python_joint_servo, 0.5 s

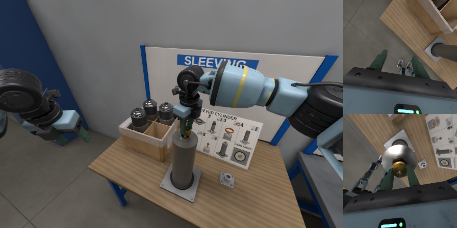R joints 113 17 -93 81 -80 91 -162, 507 -61 1108, 1 0 -100, 71 -70 0, 33. L joints 97 66 -67 122 85 -100 60, 420 323 1135, 26 3 -97, 11 -99 0, 66. Torso joints 500. Base. Camera 125 0 1443, 82 0 -57, 0 -100 0
right.servo_j([1.965, 0.301, -1.627, 1.407, -1.401, 1.594, -2.829])
right.gripper.move(0.033)
left.servo_j([1.699, 1.154, -1.166, 2.126, 1.486, -1.741, 1.041])
left.gripper.move(0.066)
torso.move(0.500)
base.move(0.000, 0.000, 0.000)

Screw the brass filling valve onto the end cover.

right.servo_j([1.956, 0.298, -1.635, 1.410, -1.411, 1.590, -2.826])
right.gripper.move(0.000)
left.servo_j([1.698, 1.155, -1.166, 2.127, 1.486, -1.741, 1.041])
